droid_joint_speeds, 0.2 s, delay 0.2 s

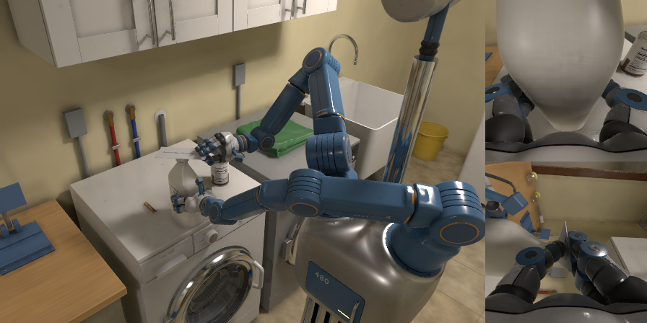R joints -28 -47 -111 136 -93 -51 -1, 210 -525 286, 97 -26 0, 0 0 100, 0, tips 0 -11 115, 15 7 119, -15 8 120. L joints -53 102 13 52 112 27 -64, 258 -550 116, -10 -95 -31, -100 10 1, 81, tips 0 51 116, 15 -53 117, -15 -51 118. Torso joints 290. Camera 847 340 932, -58 -62 -54, -74 68 2

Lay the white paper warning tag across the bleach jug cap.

[-0.01, -0.01, -0.01, 0.00, -0.01, 0.00, -0.01, 1.00, 0.000, 0.000, 0.000, 0.000, 0.000, 0.000, 0.000, 0.000, 0.000, 0.00, 0.00, 0.00, 0.00, 0.00, 0.00, 0.00, 0.42, 0.000, 0.000, 0.000, 0.000, 0.000, 0.000, 0.000, 0.000, 0.000, 0.000]
